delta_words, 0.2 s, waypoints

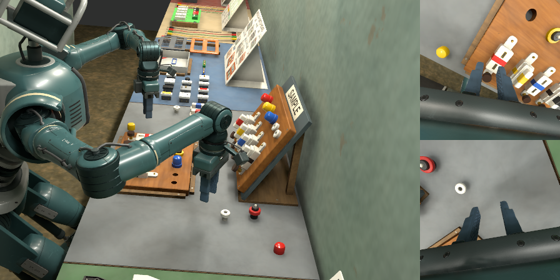R 51 678 1016, 0 100 0, -43 0 -90, 36. L -151 678 1463, 1 100 0, 34 0 -94, 24. Base. Camera 1595, 4 46 89, 100 -8 0

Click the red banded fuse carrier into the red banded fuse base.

R right 0 tipaway 0 L right 0 B501488518
